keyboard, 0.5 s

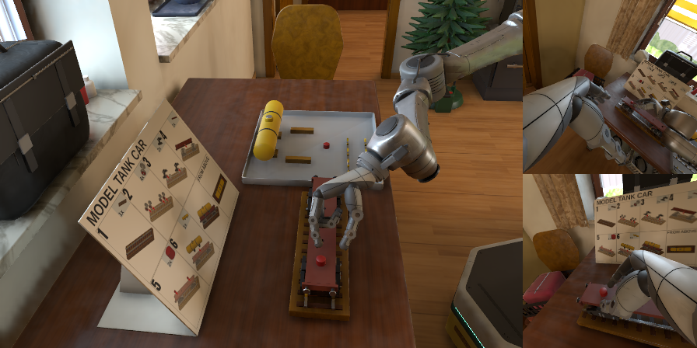R 104 594 613, -13 73 -67, -99 -2 17, 15, tips 15 29 134, 15 75 136, 7 47 80, -11 44 72. L 436 415 497, -47 57 67, 76 -12 64, 104, tips 9 10 133, 25 -112 135, 6 -113 135, -11 -113 131. Base. Camera 707, -3 58 81, 100 5 0

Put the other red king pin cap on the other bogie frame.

R> d12 w112 x1 index 1 -1 0
